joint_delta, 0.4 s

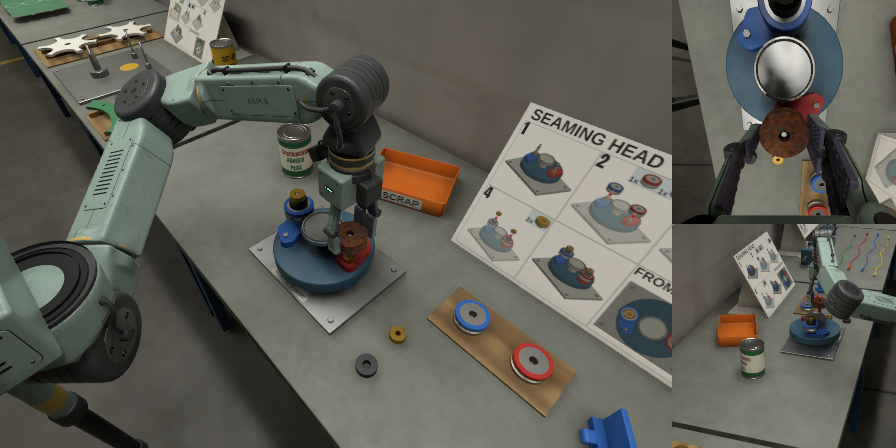R joints -45 108 67 113 -117 -103 19, 608 -109 144, 0 0 -100, 100 -6 0, 56. Torso joints 612. Base. Camera 300 -393 596, 49 50 -72, 70 -71 -2

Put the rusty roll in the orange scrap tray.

R515550455416456445529490 B500500500
